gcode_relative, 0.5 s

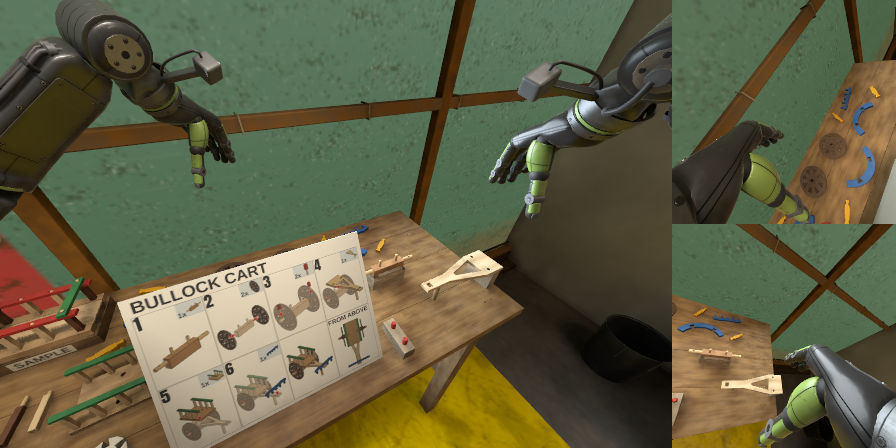R 498 -261 384, 0 0 -100, 100 0 0, 96, tips 15 -12 123, 21 106 124, 4 106 125, -13 107 122, -28 104 102. L 534 278 393, 0 0 -100, -100 0 0, 96, tips 15 12 123, 21 -106 124, 4 -106 125, -13 -107 122, -28 -104 102. Base. Camera 110 6 580, 81 7 -58, 8 -100 0

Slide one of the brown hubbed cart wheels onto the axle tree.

T2 G91 G1 X0.0 Y0.0 Z0.0 A0.0 B0.0 C0.0 S71.6
T2 M100 (index) -5.4 0.0 0.0
T2 M100 (middle) 1.8 60.9 -45.7
T2 M100 (ring) 2.0 66.1 -45.9
T2 M100 (little) 7.5 66.9 -23.8
